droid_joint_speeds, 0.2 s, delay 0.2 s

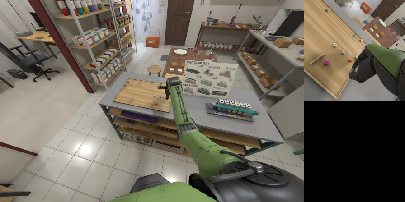R joints 36 9 79 -86 12, 639 -251 106, -13 0 -99, 96 -27 -12, 4, tips 15 34 124, 16 60 125, 7 45 66, -10 42 58. Torso joints 790. Base. Camera 127 -17 683, 65 -14 -75, -21 -98 0

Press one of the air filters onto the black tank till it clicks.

[0.18, 0.42, -0.14, -0.26, 0.39, 1.00, 0.000, 0.000, 0.000, 0.000, 0.000, 0.000, 0.000, 0.000, 0.000, 0.000, 0.000, 0.000, 0.000, 0.000, 0.000, 0.00]
